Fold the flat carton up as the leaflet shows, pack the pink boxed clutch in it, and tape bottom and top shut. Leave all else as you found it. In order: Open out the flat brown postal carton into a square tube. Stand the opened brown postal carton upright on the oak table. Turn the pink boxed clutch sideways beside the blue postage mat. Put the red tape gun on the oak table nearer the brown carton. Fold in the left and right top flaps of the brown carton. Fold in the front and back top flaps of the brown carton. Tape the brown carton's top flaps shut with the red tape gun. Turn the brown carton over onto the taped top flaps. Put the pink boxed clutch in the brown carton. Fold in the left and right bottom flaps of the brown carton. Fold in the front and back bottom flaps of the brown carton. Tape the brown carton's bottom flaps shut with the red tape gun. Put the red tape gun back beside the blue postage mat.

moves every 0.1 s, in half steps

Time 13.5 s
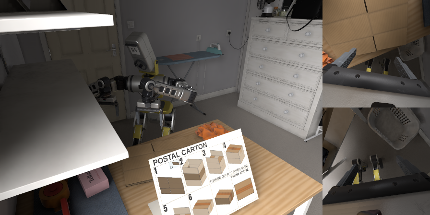C526 R410656543500600500402500520110e355633579 L478641487500600500402500520110e533616524

L500500500500500500493
R509518523510518485500e479496532 L504502501497500500500
R523546556525548458478e457498579 L512508505494500500493e524502502
R535550576536568444500e451514605 L515512507493500502500e536500504
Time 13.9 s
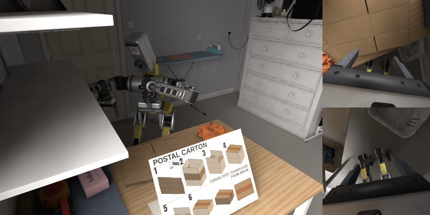C526 R413662551520598509411514543088e351632586 L480642488500600497402500520096e535617524

R542536574543576442471e460520607 L516512509492500504493e539502504
R545518561545576446500 L518512507490500502500e539502507
R544500550547576451478 L516512509492500501494e533498507
R541486535550576453500 L515512507493500502500e530496507
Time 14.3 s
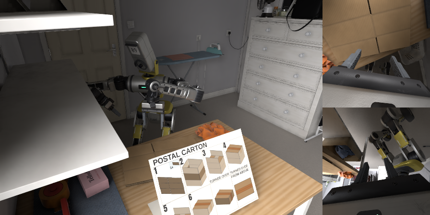C526 R422665563562577516456518588044e344635608 L483645490498600491402500520083e543617526

R537476518553578456478 L516514506493500502493e532496509
R530470502554578457500 L518514507492500501500
R520466488554578457478 L516512509490500502493
R511464475553576459500 L516512509492500504500
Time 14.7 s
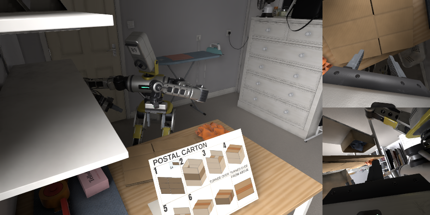C526 R428659563587549497513483598000e343632625 L487647491497599484402500520069e550617528

R501464464552572460500 L516512509493500502493
R490466453552572457500 L516512509493500502500
R480466444553574456500 L516512506492500501494
R468472442550570456500 L516510506492500501500
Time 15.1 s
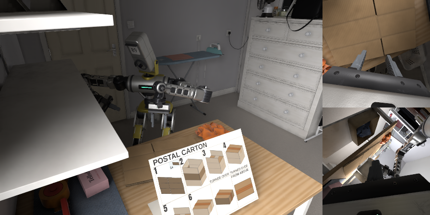C526 R425651552588529463547439564000e345627636 L490650493496597478402500520056e556619530

R461478444545562456500 L515510507493500502500
R466486456534548466500 L510508503496500502500
R479492472520530480500 L506506502497500500500
R490496487509514492500
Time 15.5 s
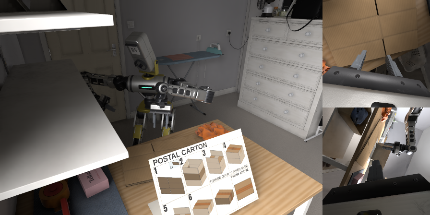C526 R419649544579521443546418534000e346624640 L492652494495597475402500520056e560621531

L502500501500500500503
R500500500500500500500 L501500498
hold
L500500500500500500496
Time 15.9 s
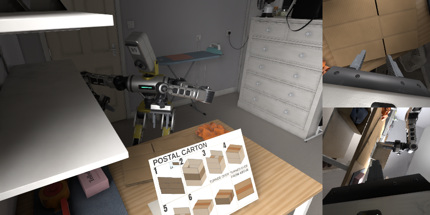C526 R419648544579521442546418533000e346624640 L493652494495597475402500520057e560621531

hold
hold
R495498496503504497500 L502502501500500500493
R471494473519530477500 L507506504496500502500
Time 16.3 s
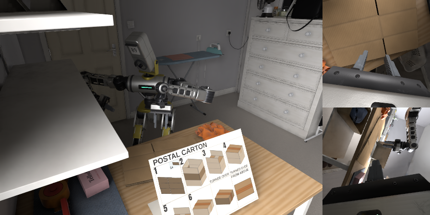C526 R418648543577521440545416529000e346624640 L493652494495597475402500520048e560621531

R444492448537556456500 L513510506493500502493
R430496441544566445500 L515510507492500501500
R421504444545566441500 L515512507492500501493
R418508449544566438500 L516512509490500502500
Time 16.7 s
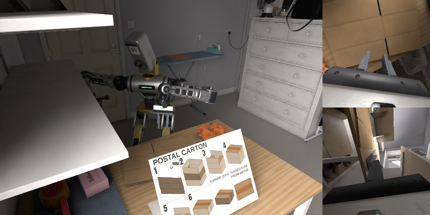C526 R403648531550518415509402484000e346623642 L496654496494595468402500520034e565622534

R419514453541566435500 L518512507492500504494
R425522458540566434500e494516482 L516512506493500502500
R433526465538564433500 L516512506492500501493
R445532469539562431500 L516512509492500501500
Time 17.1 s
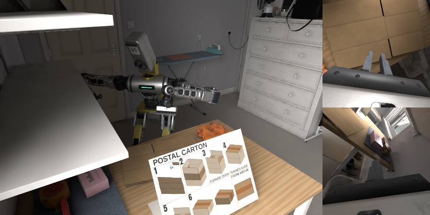C526 R388653522517530406449421466000e345626638 L500657497492592462402500520021e570624537

R457534474538560430500 L516512509493500502493
R476538479539560431500 L516512509493500502500
R493536486543560434500 L518512507490500502495
R518534494548560436500 L518512507490500502500
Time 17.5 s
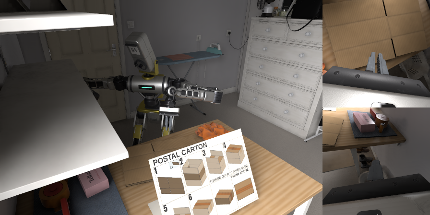C526 R384661518498555416407468481000e343631625 L503659499491589456402500520008e575626541

R537526502552560442500 L515512507493500502492
R553512518553558456500 L515510507493500502500
R557498532551550470500 L513510506493500502500
R544492529537536484500 L509506505
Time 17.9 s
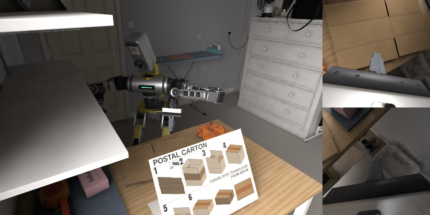C526 R395662522491583445401499514000e346635600 L506662500490587452402500520000e580628545

R524494515522520492500e515490448 L506504502497500500500
R509498505511508496500
L500500500
hold
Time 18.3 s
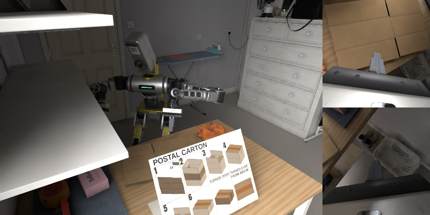C526 R397662524490587451402500520000e348634593 L507662501490586451402500520000e581628546

hold
B501500499
B509500494
B523500485
B538499475
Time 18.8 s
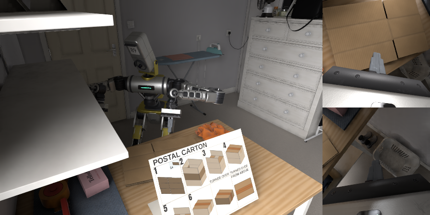C526 R394661521489587451402500522000e346634592 L503661496489586451403500522000e578628540

R498504499 B549498467
B555498463
B554499463
R500500500 B548499468
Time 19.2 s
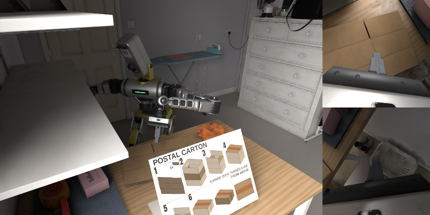C526 R378662508484587453405500532000e338634584 L484662472484587453405500532000e563628508

B536499476
B520499486
R502498501 B506500499
B501500517
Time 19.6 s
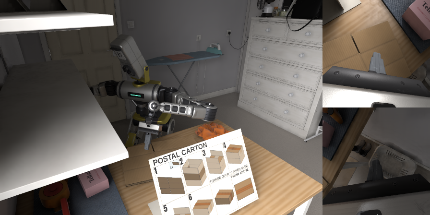C526 R370662503482587454407500536000e334634580 L475662461482587453407500537000e555628493

B503500536
R503500497 L501502498 B507500551
L503502500 B509500557
B509500554
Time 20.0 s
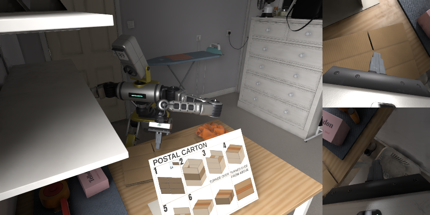C526 R382662489489587452403500523000e336634560 L491662462488586451403500524000e567628505

B507501542
B504501524
R499500502
R496500502 L497498500 B500499500
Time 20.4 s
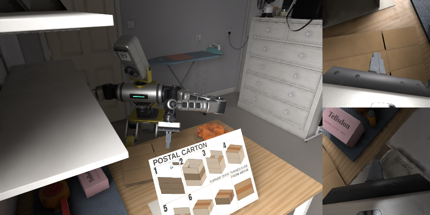C526 R390662480492587451401500515000e338634547 L501662463492586450401500516000e573628512

B500499501
B501500504
B501501506
B501500508
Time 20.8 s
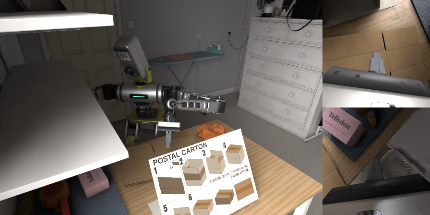C526 R390662479493587451401500514000e338634547 L502662463493586450401500515000e573628513

B501500509
B502500511
B502500512
B502500513
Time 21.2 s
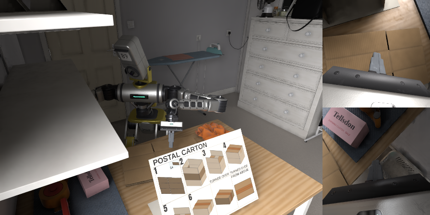C526 R394662476495587451401500511000e339634542 L505662464494586450401500512000e575628516

B502500513
B502500514
B502500515
B502500516
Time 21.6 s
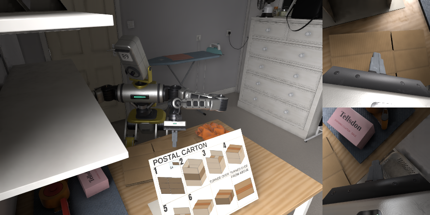C526 R398662473497587450400500507000e340634536 L510662465496586450400500507000e578628520

B502500517
B503500518
B503500518
B503500517
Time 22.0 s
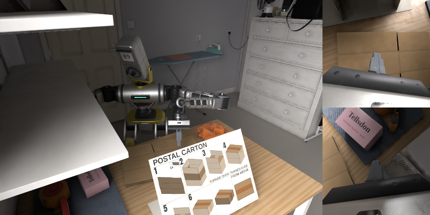C526 R404662468499587450400500502000e343634528 L516662466499586450400500502000e581628525

B502500517
B502500518
B502500518
B503500517
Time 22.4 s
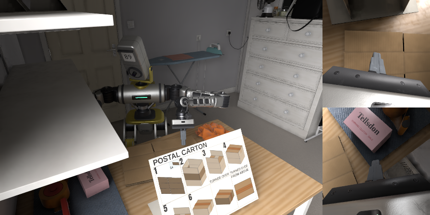C526 R409662465502587450400500496000e346634521 L522662468502586450400500497000e583628530

B503500516
B502500516
B502500516
B502500515
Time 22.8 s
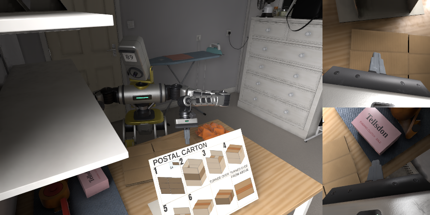C526 R415662461504587450400500492000e349634515 L527662470504586450400500492000e585628535

B502500513
B502500512
B502500511
B501500510
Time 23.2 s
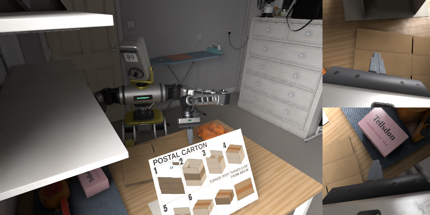C526 R420662458506587451401500488000e351634509 L531662472506586450401500488000e587628539

B501500509
B501500507
B501500505
B501500504
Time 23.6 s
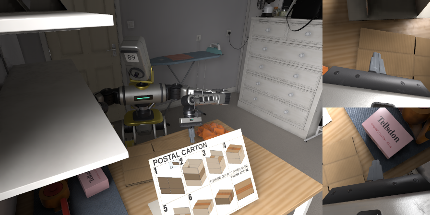C526 R422662457507587451401500486000e353634507 L534662473507586450401500486000e588628541

B501500503
hold
hold
hold
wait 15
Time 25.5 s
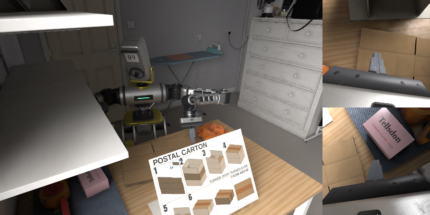C526 R423662457508587451401500485000e353634506 L534662473507586450401500485000e588628541

B500500504
B500500517
B500500536
R503500500 L502500501 B500500550
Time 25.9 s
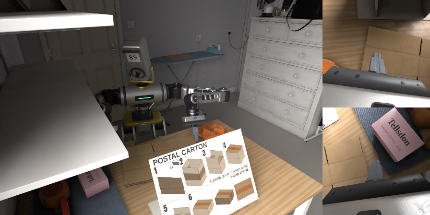C526 R431662454511587452402500478000e357634500 L541662479511586451402500478000e590628548

B500500554
L502500501 B500500547
B500500532
B500500514
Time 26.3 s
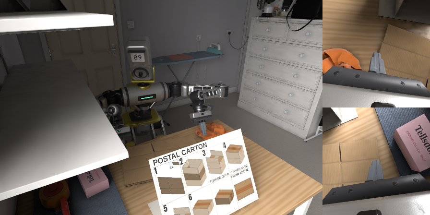C526 R447662451517587453406500466000e368634486 L553662489517586453406500467000e592628566

R497500500 L497500497
hold
hold
hold
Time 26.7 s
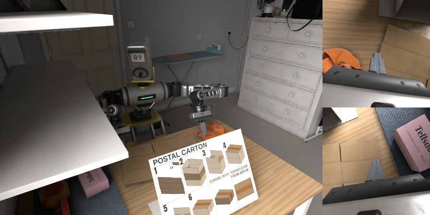C526 R446662451517587453406500466000e368634486 L552662489517586453406500467000e592628566

R473514511500506500500 L512522492500508500500
R446528520500512500500 L524544484500514500500
R445544516500514500500 L525554479500512500500
R461558503500512500500 L519554474500510500500
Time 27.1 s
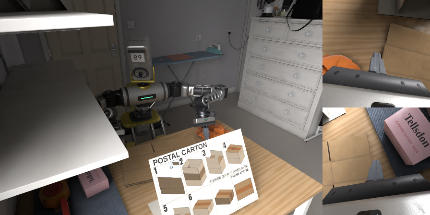C526 R437669454513587452403500474000e361635493 L557671485513587452403500474000e593631569

R486566486 L510556472
R502566476 L506554474
R507560482 L503552484
R502546494 L500544494
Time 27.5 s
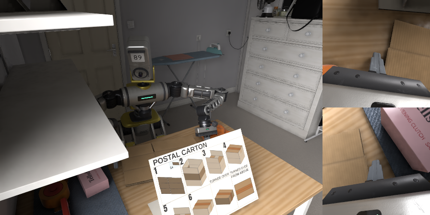C526 R437683450512587452403500476000e360639494 L558682481512587452403500476000e592636567

R500524500 L499526502
R500508500 L500510500
hold
hold
R516504503 L483502496
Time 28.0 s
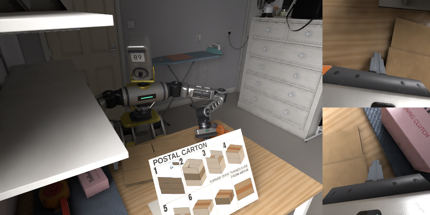C526 R437683450513586451403500476000e360640495 L558684481512586451403500476000e592637567

R530500507 L466498490
R533498507500500500500 L465496489
R520498504 L482496493
L491488498
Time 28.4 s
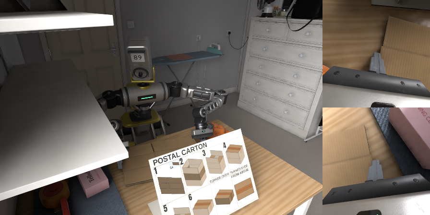C526 R442683452512586451403500476000e364642491 L553683479512587452403500476000e591638562

L496480499e500484494
Re501494498 L494476500
L494476500
L493474499
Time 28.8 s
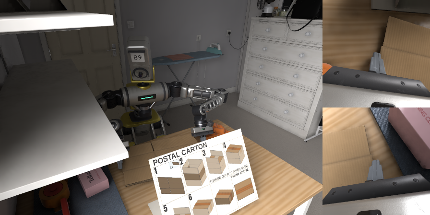C526 R442683451511586451403499476000e364641490 L552679479513587452403500475000e591635562

L493472499
L491466498
L491464498
R509498502 L494462498
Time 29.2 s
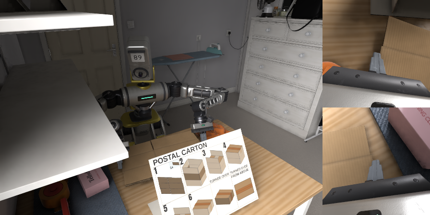C526 R441683451511586451403499476000e364641490 L552673479513587452403501475000e591633560

R513498503501500498523 L498458499
R517498504 L504456501
R525498508501496496535 L505454504
R529496509 L507454504
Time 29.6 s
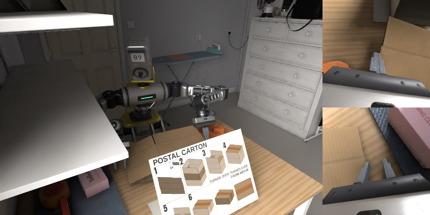C526 R442683451510587451403498477047e366642489 L554663479513586452403501475000e591629561

R531494510501498496531 L507452504
R525492505 L510452503
R529488509500496497534 L505454504500502503534
R526488506 L520454504
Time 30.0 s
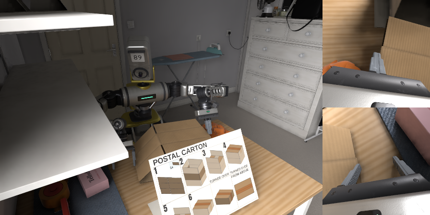C526 R446682453510587451403498477106e369642486 L558652480513586451403501475008e591626563

R536486510 L525464508502504501540
R551488511 L535486508502502501539
R555488512 L535500508500500500540
R538492508 L513514503500500500538
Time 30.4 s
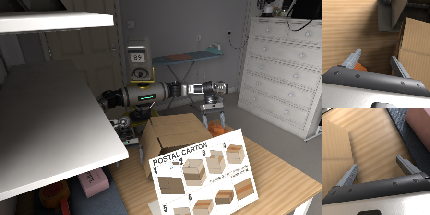C526 R454680455511587451403499476109e377644481 L565647482512586451403500476087e592625567

R513496503 L484522497
L454538490
R509496502501498496500 L442556488e489502460
R508490499502498494500 L458590488507504495500
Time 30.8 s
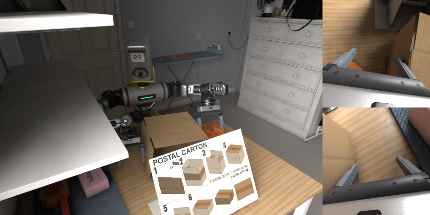C526 R456680455511587451403499476110e378644481 L558652480510587451403498476109e591626564

R502480494501498493500 L482592490500504500500
R504478493501496493500 L494606492500504503500
R504482493502496494500 L495600491499504504500
R505488497501498496500 L494562495
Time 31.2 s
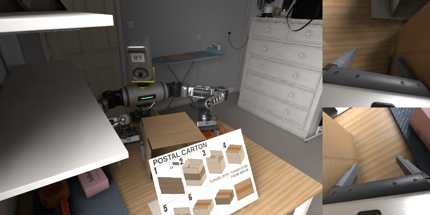C526 R456676454516587453404504474110e377643481 L555673478507587451402495479110e592633564

R507492501 L491520498498500499500
R504488501502500491500 L491496498501500490500
R503476500504500483500 L488490498504500483500
R502470501505498478500 L487488497505500478500
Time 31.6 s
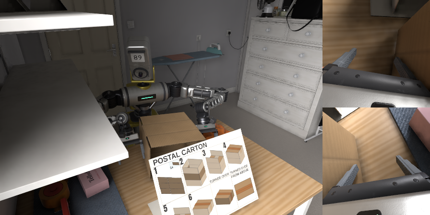C526 R457673453521586454404510474109e375642483 L554674478511587451402501478109e591634562

R503466503505498475500e466484521 L487488497505500475500
R506466502505500475500 L486488498506500474500
R509466502505500475500 L486488498508502475500
R512468505508500475500 L484488497508502475500
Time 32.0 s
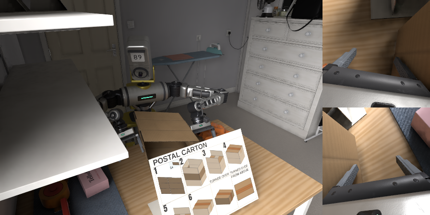C526 R457666453536583457407527474109e368639487 L552672477526585455404518479109e588632553

R515468504507500477500 L484490497506500474500
R515472504505500478500 L484490497507500477500
R513478503504500483500 L487494497505502481500
R506498502501500496500 L496500499501502496500
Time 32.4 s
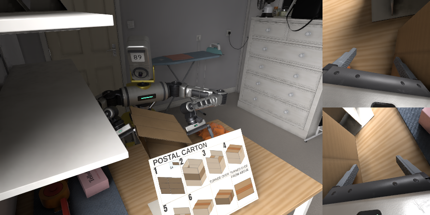C526 R459659454549578461413543476110e365638490 L549669476540582458408534480109e584630544

R497518500497500510500 L503508503498502512500
R493530499496500520500 L507510504496500520500
R493534499495500525500 L507512504496500523500e517502535
R496536499494498526500 L509512502496502523500
